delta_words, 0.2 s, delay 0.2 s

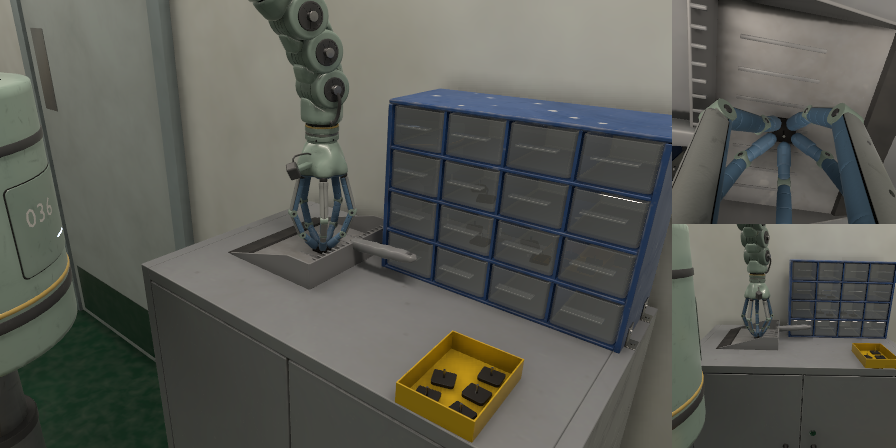R -23 415 915, 0 100 0, -8 0 100, 17, tips 0 -16 191, 14 -5 192, 9 12 191, -9 12 191, -14 -5 191. Camera 1337, 0 38 92, 100 -1 0

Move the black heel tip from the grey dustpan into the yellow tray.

R right 0 close 7t500504501i495502500m498497501r502497501l504501501
